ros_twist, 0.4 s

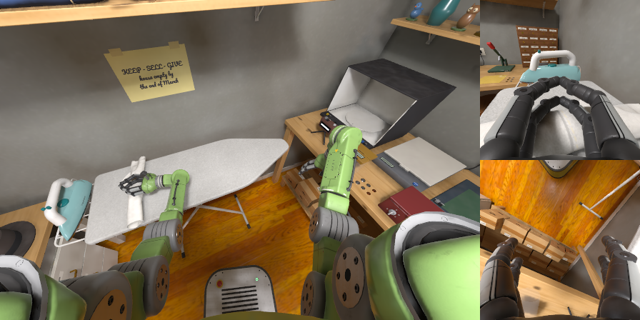R 472 -402 987, 0 1 -100, 64 77 0, 126, tips 18 -74 147, 18 74 147, -18 74 147, -18 -74 147. L 527 489 962, -4 100 -3, 100 4 0, 0, tips 18 5 146, 18 -6 147, -18 -5 146, -18 6 146. Base. Camera 108 -9 1618, 62 -6 -78, -9 -100 0

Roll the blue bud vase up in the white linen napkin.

right_twist: {linear: {x: 0.000, y: 0.000, z: 0.000}, angular: {x: 0.00, y: 0.00, z: 0.00}}
right_gripper: {position: 0.126}
right_thumb: {thumb_x: 0.000, thumb_y: 0.000, thumb_z: 0.000}
right_index: {index_x: 0.000, index_y: 0.000, index_z: 0.000}
right_middle: {middle_x: 0.000, middle_y: 0.000, middle_z: 0.000}
right_ring: {ring_x: 0.000, ring_y: 0.000, ring_z: 0.000}
left_twist: {linear: {x: -0.034, y: 0.136, z: 0.000}, angular: {x: 0.00, y: 0.00, z: 0.00}}
left_gripper: {position: 0.000}
left_thumb: {thumb_x: 0.000, thumb_y: -0.041, thumb_z: -0.034}
left_index: {index_x: 0.000, index_y: 0.055, index_z: -0.057}
left_middle: {middle_x: 0.000, middle_y: 0.056, middle_z: -0.058}
left_ring: {ring_x: 0.000, ring_y: -0.055, ring_z: -0.057}
cmd_vel: {linear: {x: 0.000, y: 0.000}, angular: {z: 0.000}}
